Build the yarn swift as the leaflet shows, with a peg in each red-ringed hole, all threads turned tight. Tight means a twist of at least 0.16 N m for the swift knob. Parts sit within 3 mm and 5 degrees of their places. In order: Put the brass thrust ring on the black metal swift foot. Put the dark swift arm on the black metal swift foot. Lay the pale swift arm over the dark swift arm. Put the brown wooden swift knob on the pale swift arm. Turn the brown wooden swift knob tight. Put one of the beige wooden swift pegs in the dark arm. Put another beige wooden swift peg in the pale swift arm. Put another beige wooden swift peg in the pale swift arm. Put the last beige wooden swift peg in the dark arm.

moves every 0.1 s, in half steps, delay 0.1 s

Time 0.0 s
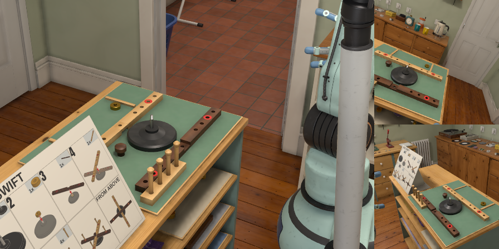C532 R586661602406507535535517592142t500418647i571541647m429541647e598589551

hold
B503497497
B509491489
B517482478
B524475470
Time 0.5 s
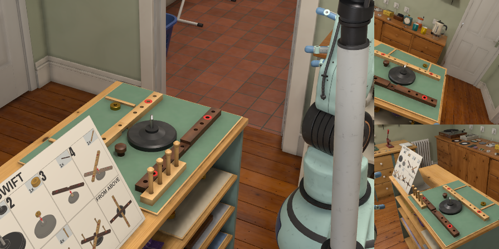C532 R587660606408506538538516591142t500418647i571541647m429541647e596589555

B527472467
B526473468
B522477473
B515484481
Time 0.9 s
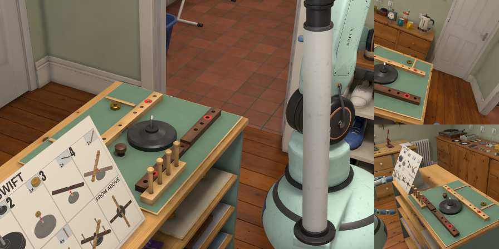C532 R587661620411507545546517587142t500418647i571541647m429541647e593589566

B506493491
hold
hold
hold
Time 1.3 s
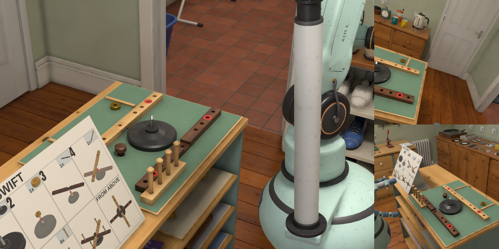C532 R588661623412507548548516586142t500418647i571541647m429541647e592589570

hold
hold
hold
hold
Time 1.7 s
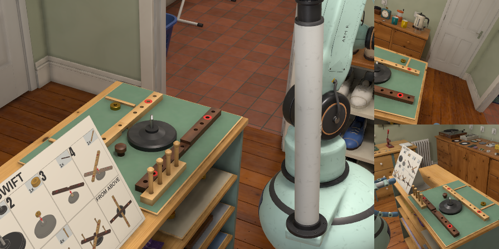C532 R588661623412507548548517586142t500418647i571541647m429541647e592589570

R486504502496494503500t500505500i496498500m504498500
R471508503491488504500
R456510502486482506500t500504500i496498500m504498500
R445514501483478507500t500505501i493496502m507496502
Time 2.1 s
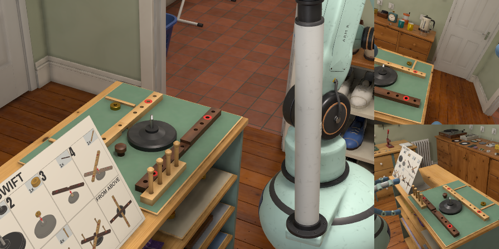C532 R582662623408507540540523589138t500423647i566538647m434538647e592589573

R440516499482474509500t500501500i499500500m501500500
R439514496480474508500t500505501i493496502m507496502
R438514493479472505500t500498499i502501499m498501499
R438514489479472505500t500498499
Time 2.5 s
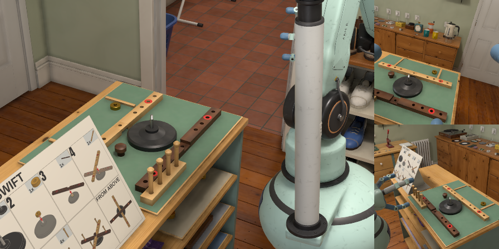C532 R568665622402506519520538590128t500427647i562536648m438536648e589590578

R440514485479474505500
R439514483480474503500
R441514479480474503500
R444514478479474503500
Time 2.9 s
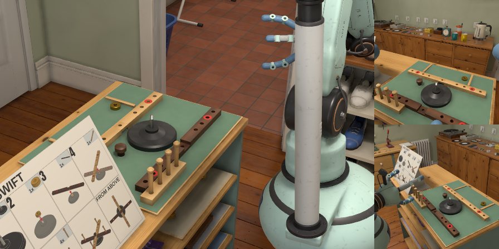C532 R556668618400505501503551586135t500424646i565538647m435538647e587591582

R446514475479472501500
R447512471480472499500
R450512470480474499500
R456510471483478498500
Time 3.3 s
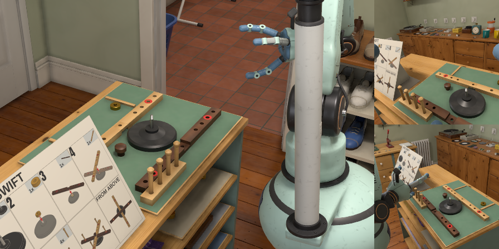C532 R545671612402503479486564576135t500424646i565538647m435538647e582593587

R468506479487484498500
R479504485491488500500
R490502493496494500500
hold
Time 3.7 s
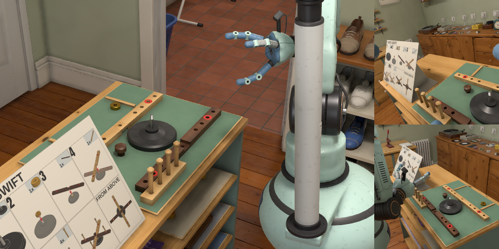C532 R538672607405501468478570568135t500424646i565538647m435538647e579594590

hold
R484510510502500492500t500507500i496497499m504497499
R465520520505500485500t500514500i491494499m509494499
R448528532507500477500i490494500m510494500
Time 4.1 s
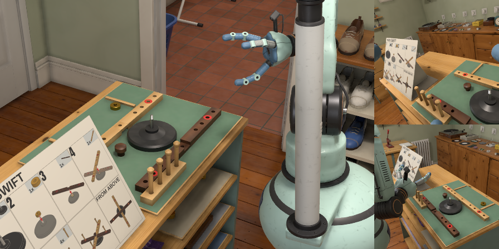C532 R536674608405505468481570568127t500429647i562536647m438536647e578594590

R435534539508502471500t500507500i489494500m511494500
R429538542509502469500t500504500i489494500m511494500
R426540543510502467500t500504500i489494500m511494500
R425540545510502467500t500505500i489494500m511494500
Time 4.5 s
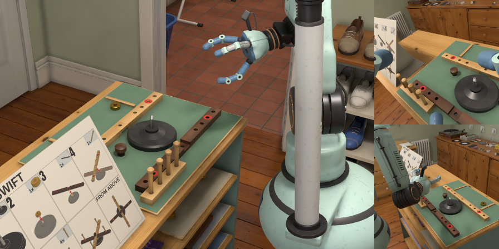C532 R522682617409527468495568573099t500440647i549528646m451528646e571593587

R425540545510504467500t500507500i489494500m511494500
R425540545511504465500t500509500i490494500m510494500
R424542544511504465500t500509500i490494500m510494500
R424542544510504467500t500509500i496497500m504498500
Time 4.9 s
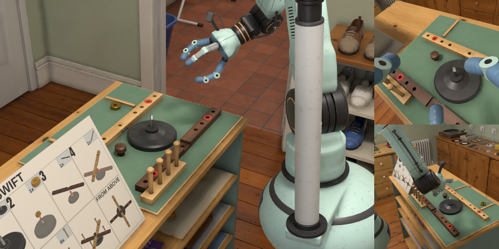C532 R503693628421555472515561578071t500450647i535520647m465520647e562595587

R424542544510504467500t500512500i496498500m504498500
R424542544511504465500t500512500
R425542542511502465500t500504499i491495498m509495498
R422544543513502466500t500504500i499499500m501499500
